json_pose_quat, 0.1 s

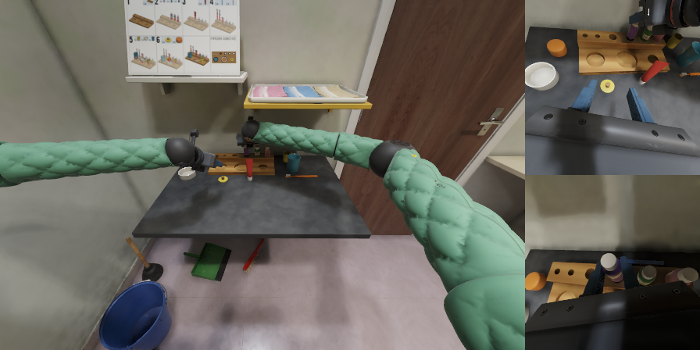R 1013 90 112, 74 20 -64, 26 -97 0, 28. L 775 208 139, 74 -21 -64, -28 -96 0, 55. Base. Head 0 34. Camera 152 3 517, 82 0 -57, 0 -100 0
{"right": {"position": [1.013, 0.090, 0.112], "rotation": [0.056, -0.899, -0.119, -0.418], "gripper": 0.028}, "left": {"position": [0.775, 0.208, 0.139], "rotation": [0.058, 0.896, -0.129, 0.422], "gripper": 0.055}, "base": [0.000, 0.000, 0.000], "head": [0.000, 0.602]}

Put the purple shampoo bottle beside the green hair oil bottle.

{"right": {"position": [1.014, 0.089, 0.108], "gripper": 0.020}}
